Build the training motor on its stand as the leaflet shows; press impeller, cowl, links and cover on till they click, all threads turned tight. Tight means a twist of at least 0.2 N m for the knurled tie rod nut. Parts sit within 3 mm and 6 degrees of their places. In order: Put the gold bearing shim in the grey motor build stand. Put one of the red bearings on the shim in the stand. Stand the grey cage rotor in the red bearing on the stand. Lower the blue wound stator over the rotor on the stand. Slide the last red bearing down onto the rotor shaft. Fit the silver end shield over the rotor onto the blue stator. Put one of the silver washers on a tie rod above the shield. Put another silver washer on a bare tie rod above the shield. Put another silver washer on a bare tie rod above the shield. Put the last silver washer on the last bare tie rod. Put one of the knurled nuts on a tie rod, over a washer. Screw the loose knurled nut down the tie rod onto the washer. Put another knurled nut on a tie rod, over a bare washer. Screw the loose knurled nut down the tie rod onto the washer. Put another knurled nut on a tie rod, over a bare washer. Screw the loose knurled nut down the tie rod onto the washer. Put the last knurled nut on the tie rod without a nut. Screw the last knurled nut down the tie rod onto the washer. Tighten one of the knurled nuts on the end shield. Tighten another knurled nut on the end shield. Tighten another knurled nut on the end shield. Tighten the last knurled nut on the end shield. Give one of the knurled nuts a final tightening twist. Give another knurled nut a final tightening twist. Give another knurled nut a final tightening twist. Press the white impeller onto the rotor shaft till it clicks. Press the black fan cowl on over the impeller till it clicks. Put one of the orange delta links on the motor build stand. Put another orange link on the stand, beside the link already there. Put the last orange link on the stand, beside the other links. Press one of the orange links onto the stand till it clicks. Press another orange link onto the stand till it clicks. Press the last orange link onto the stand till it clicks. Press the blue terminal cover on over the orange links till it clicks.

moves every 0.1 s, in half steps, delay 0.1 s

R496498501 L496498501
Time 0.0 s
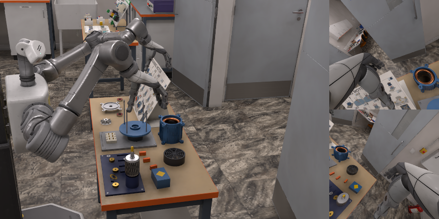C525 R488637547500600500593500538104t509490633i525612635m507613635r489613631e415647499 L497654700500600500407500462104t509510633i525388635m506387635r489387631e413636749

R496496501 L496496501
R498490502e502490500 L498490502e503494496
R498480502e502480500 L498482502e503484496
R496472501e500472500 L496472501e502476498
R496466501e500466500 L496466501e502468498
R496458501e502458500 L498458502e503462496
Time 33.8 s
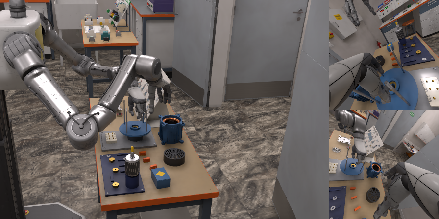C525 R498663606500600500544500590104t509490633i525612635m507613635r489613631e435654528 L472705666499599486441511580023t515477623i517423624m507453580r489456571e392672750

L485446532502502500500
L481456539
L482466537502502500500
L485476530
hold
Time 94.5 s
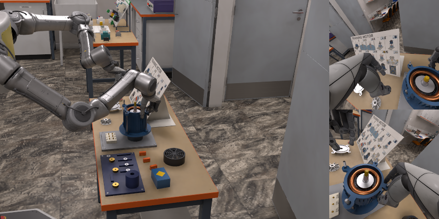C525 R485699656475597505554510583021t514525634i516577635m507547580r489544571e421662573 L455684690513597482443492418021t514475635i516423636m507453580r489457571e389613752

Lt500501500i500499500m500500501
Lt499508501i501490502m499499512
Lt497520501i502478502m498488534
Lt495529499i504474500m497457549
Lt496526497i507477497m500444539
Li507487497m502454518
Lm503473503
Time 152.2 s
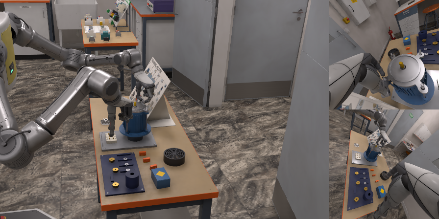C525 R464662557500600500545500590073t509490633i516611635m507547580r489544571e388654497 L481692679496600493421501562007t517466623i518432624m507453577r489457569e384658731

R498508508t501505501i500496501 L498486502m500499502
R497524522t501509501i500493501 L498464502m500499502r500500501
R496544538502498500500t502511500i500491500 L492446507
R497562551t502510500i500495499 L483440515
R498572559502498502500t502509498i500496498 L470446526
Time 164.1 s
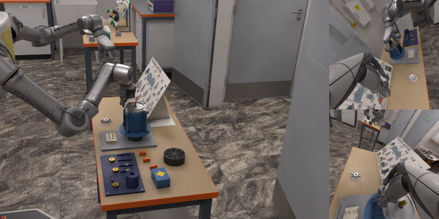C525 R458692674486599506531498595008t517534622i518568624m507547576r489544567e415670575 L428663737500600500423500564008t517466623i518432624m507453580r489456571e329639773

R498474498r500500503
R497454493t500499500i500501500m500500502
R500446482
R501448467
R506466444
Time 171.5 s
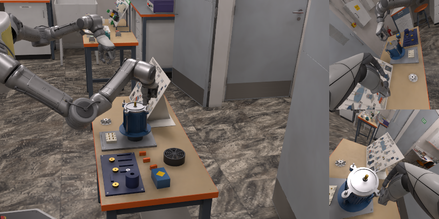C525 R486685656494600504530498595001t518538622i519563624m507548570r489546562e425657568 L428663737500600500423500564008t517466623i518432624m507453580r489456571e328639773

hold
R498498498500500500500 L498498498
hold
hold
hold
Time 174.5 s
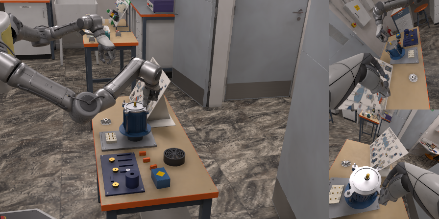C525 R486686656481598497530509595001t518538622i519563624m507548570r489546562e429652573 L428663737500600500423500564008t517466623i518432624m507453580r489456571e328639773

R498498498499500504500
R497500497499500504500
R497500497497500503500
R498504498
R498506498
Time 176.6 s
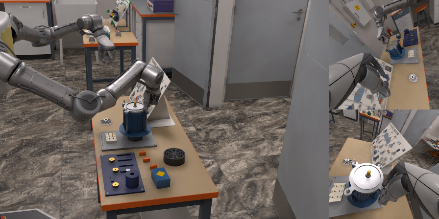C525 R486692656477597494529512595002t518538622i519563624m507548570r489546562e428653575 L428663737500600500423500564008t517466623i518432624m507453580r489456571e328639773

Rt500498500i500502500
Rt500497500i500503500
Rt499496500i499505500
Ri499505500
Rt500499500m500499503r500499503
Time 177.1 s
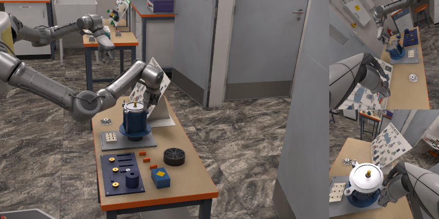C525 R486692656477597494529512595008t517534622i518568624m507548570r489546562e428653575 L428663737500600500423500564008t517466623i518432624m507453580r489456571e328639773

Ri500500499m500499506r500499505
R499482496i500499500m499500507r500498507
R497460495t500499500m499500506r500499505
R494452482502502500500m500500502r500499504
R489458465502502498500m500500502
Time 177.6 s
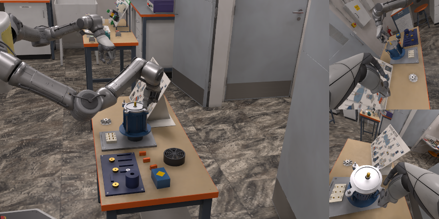C525 R485687655477597495529512595009t517533622i518569624m506547578r489544569e429651574 L428663737500600500423500564008t517466623i518432624m507453580r489456571e328639773

R482478441503504497500m500500502
R478500422503504497500
R476524413503506497500e464546429
R476544411503506495500
R475558415503506495500
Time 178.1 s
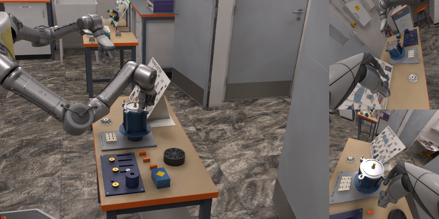C525 R481686638481598498534508594009t517533622i518569624m507547580r489543571e424658558 L428663736500600500423500564008t517466623i518432624m507453580r489456571e328639773

R475562417503506495500
R475562417503506495500
R475560415501506494500
R475562415501506494500
R475562415503506495500
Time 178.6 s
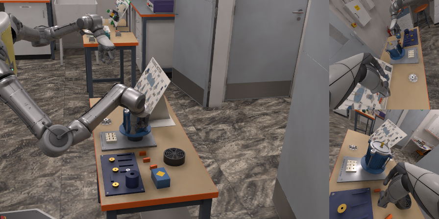C525 R475703615487599502540504592009t517533622i518569624m507547580r489543571e409670539 L428663737500600500423500564008t517466623i518432624m507453580r489456571e328639773

R475560415504508493500
R477560417502508492500
R479558428501506494500
R482558441501504496500
R488554463
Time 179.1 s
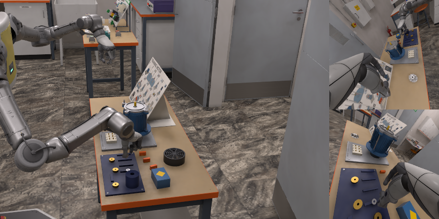C525 R469719595493600505545499589009t517533622i518569624m507547580r489543571e391676523 L428663736500600500423500564008t517466623i518432624m507453580r489456571e329639773

R494546482500502498500
R497532493
hold
hold
hold
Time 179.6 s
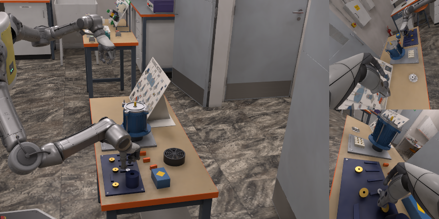C525 R469728591494600505546498589009t517533622i518569624m507547580r489543571e386678522 L428663737500600500423500564008t517466623i518432624m507453580r489456571e329639773

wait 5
R498498500
R498500502
hold
hold
R498512500e499506512
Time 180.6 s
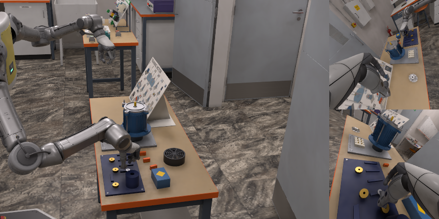C525 R468728591494600505546498589009t517533622i518569624m507547580r489543571e386679522 L428663737500600500423500564008t517466623i518432624m507453580r489456571e329639773

R498524500e497510516
R498528500
R498524498
R498514498
hold
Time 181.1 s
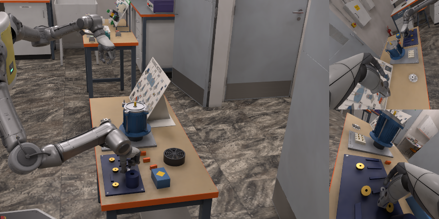C525 R468734591494600505546498589009t517533622i518569624m507547580r489543571e385680524 L428663737500600500423500564008t517466623i518432624m507453580r489456571e329639772

hold
R498498500t500502500i500498500
Rt501505500i501494500
hold
Rt501505500i501494499
Rt501505500i500494500
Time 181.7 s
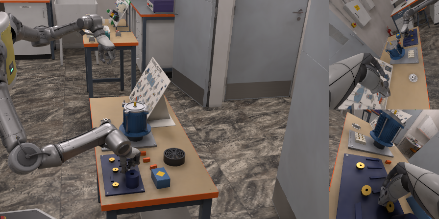C525 R468735591494600505546498589002t517537622i519564624m507547580r489543571e385681525 L428663737500600500423500564008t517466623i518432624m507453580r489456571e329639772

Rt500502499i500497498
Rt501505498i501495497m500500498r500501498
Rt500504498i500496497m500500496r500500497
Rt500503499i500497499r500500497
Rm500500497r500500497
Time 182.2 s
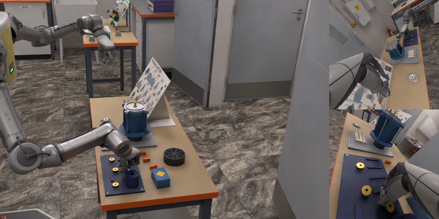C525 R468735591494600505546498589002t517537623i519563624m507547577r489544569e385680525 L428663737500600500423500564008t517466623i518432624m507453580r489456571e329639772

Rm500500498
Rr500501498
hold
hold
R498492500
R498482500
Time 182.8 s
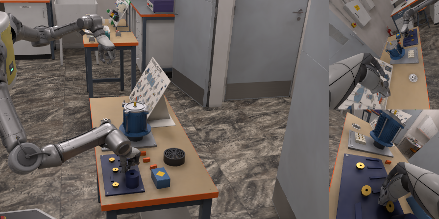C525 R468734591494600505546498589001t517537622i519563624m507547574r489545565e385680525 L428663737500600500423500564008t517466623i518432624m507453580r489456571e329639772

R498468500500498500500
R499458506500496500500
R497448524500488500500
R495440542500478500500
R494434556502470500500
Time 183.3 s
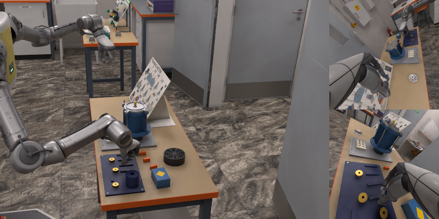C525 R468724595494600505541498591001t517537622i519562624m507547574r489545565e388678523 L428663736500600500423500564008t517466623i518432624m507453580r489456571e329639772

R492430566502466500500
R491426570500464500500t501504499i501496499m500500499
R491426570500464500500i501496498r500500499
R491426570502464500500t501505499i501495498m500501498
R492426568502466502500t501506498i501494497m500501498r500501498
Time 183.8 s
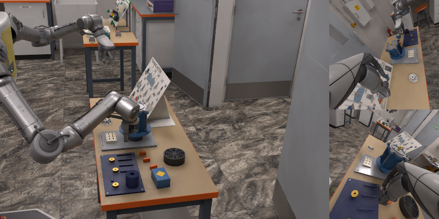C525 R466705613494600502510498600001t517538623i519562624m507547573r489545565e403671529 L428663737500600500423500564008t517466623i518432624m507453580r489456571e329639772

R492426568500466502500m500501497r500501498
R492426568500464500500r500501498e562462564
R491428570502464500500t500504498i500496498m500500499
R492430568502466500500m500499501r500500501
R491444570500466500500m500499502r500499502
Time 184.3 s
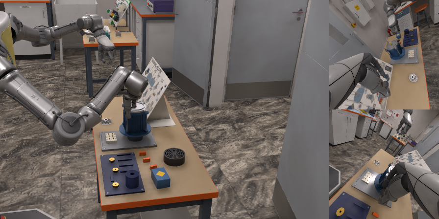C525 R464686632493600501477498597002t517537622i519562624m507548570r489546562e419661544 L428663737500600500423500564008t517466623i518432624m507453580r489456571e329639772

R491462572500468500500
R492484566500474500500m500500502
R492504556502480500500m500500501
R495524534502488500500t501505499i501495498
R497534512500494500500m500501499r500500499
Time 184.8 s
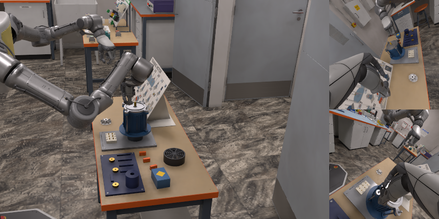C525 R463681650493600499454498589001t518538622i519562624m507547573r489545564e428652562 L428663737500600500423500564008t517466623i518432624m507453580r489456571e329639773

R498524500t501506499m500501498r500501498
hold
Rm500500498
hold
hold
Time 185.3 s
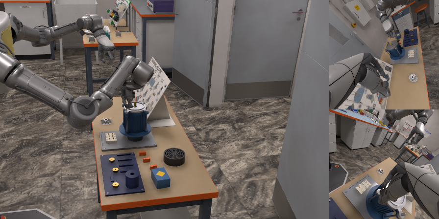C525 R463686650493600498452498588001t518538623i519562624m507548570r489546562e428654564 L428663737500600500423500564008t517466623i518432624m507453580r489456571e328639773

R498498498
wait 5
R497498495
hold
hold
hold
hold
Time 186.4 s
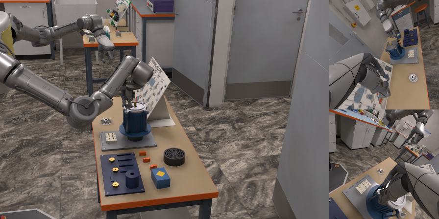C525 R463686650493600498452498588001t518538623i519562624m507548570r489546562e428654564 L428663737500600500423500564008t517466623i518432624m507453580r489456571e328639773

R498498500500500502500
R498498500497500503500
R500498498497500503500
R498498498497500503500
R498498498497500503500
R498498498497500503500
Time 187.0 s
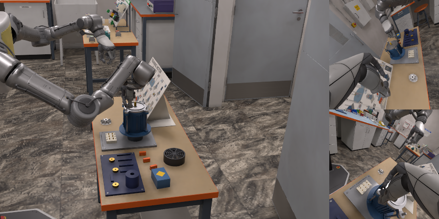C525 R463686650490599496452498588001t518538623i519562624m507548570r489546562e428653565 L428663737500600500423500564008t517466623i518432624m507453580r489456571e328639773

R498500498497500503500
R498500498497500503500
R498498498497500503500
R498498498497500503500
R498498498497500503500
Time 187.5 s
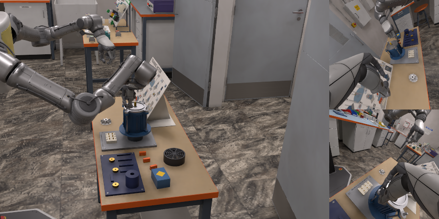C525 R463686650487599494452499588001t518538623i519562624m507548570r489546562e429651567 L428663737500600500423500564008t517466623i518432624m507453580r489456571e328639773

R498498500498498502500
R498498500498498502500
R498498498497500503500
R498498498497502503500
R498498498495500503500
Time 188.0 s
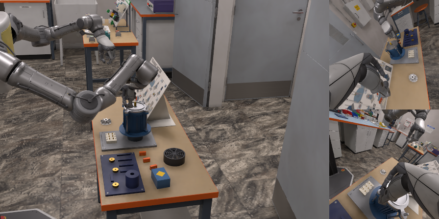C525 R463686650484598491452500588001t518538623i519562624m507548570r489546562e430650569 L428663737500600500423500564008t517466623i518432624m507453580r489456571e328639773

R498498498495500503500
R498498498497500503500
R498498498497500503500
hold
R498498498497500503500
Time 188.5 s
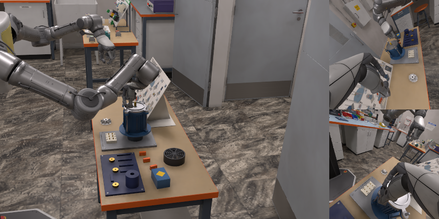C525 R463686650480597487452502588001t518538623i519562624m507548570r489546562e431649571 L428663737500600500423500564008t517466623i518432624m507453580r489456571e328639773

R498500498497500503500
R498500498497500503500
R498498498497500503500
R498498498497500503500
R498498500498500502500
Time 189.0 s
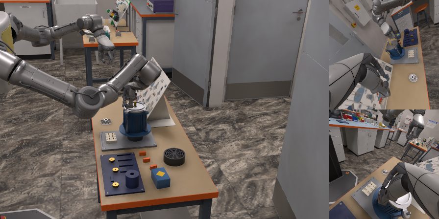C525 R463686650477596485452503588001t518538623i519562624m507548570r489546562e431647573 L428663737500600500423500564008t517466623i518432624m507453580r489456571e328639773

R498498498498500502500
R498498498497500503500
R498498498497500503500
R498498498497500503500
R498500498497500503500
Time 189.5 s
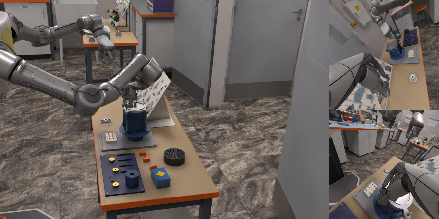C525 R463686651475595482452504588001t518538623i519562624m507548570r489546562e432646575 L428663737500600500423500564008t517466623i518432624m507453580r489456571e328639773

R498500498497500503500
R498498498497500503500
R498498500497500503500
R498498500497500503500
R498498498496500501500
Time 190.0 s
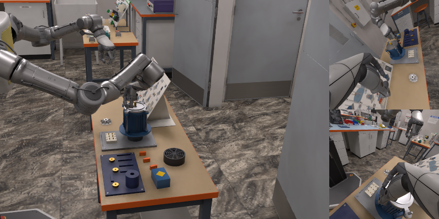C525 R463686651471594479452504588001t518538623i519562624m507548570r489546562e432645578 L428663737500600500423500564008t517466623i518432624m507453580r489456571e328639773

R499498496496500501500
R498498498497500503500
R498498498497500503500
R498498498497500503500
R498498498497500503500
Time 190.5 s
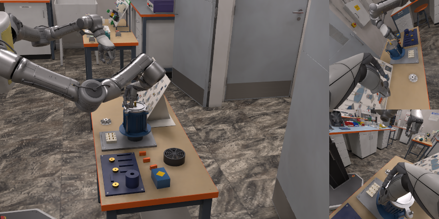C525 R463686650468592476452506587001t518538623i519562624m507548570r489546562e433643580 L428663737500600500423500564008t517466623i518432624m507453580r489456571e328639773

R497500497
R497502497498500502500
R498504498
R498506498500500502500
R497508497
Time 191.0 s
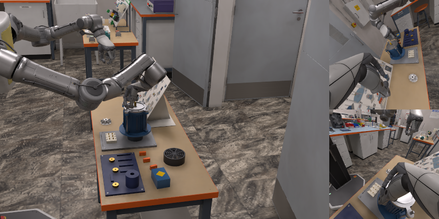C525 R463687651466591474451507587001t518538623i519562624m507548570r489546562e433642582 L428663737500600500423500564008t517466623i518432624m507453580r489456571e328639773

R497510497
R498510498
R498510498
R497508497
R497508497
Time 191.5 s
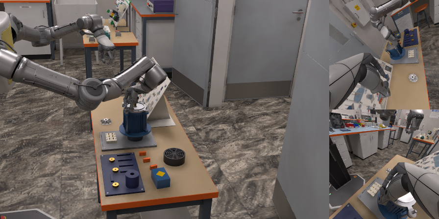C525 R463690651466590474452507587001t518538623i519562624m507548570r489546562e432643583 L428663737500600500423500564008t517466623i518432624m507453580r489456571e328639773

R497506497
hold
hold
hold
Rt500503499i500497499
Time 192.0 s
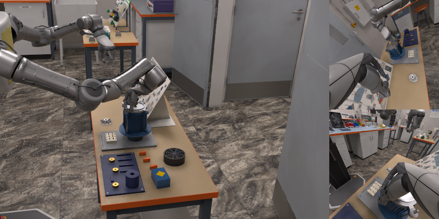C525 R463692651466590474451507587001t518538623i519562624m507548570r489546562e432644583 L428663737500600500423500564008t517466623i518432624m507453580r489456571e328639773

Rt500499500i500499500
Ri500501500
Rt500499500
Rt500499500i500502500
Rt500498500i500502500m500500501
